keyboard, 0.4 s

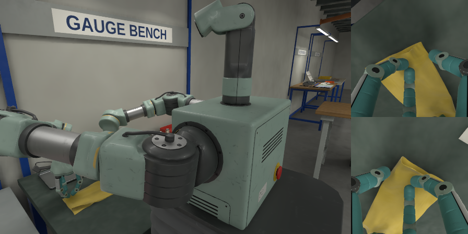R -267 477 824, 1 100 -1, 75 -2 -66, 25, tips 0 -41 147, 9 5 147, -9 5 146. L -399 477 678, 2 100 -1, -75 2 66, 25, tips 0 41 147, 9 -5 147, -9 -5 146. Base. Camera 1372, 0 26 97, 100 0 0

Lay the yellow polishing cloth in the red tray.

R> f13 w1 x1 L> f13 x1
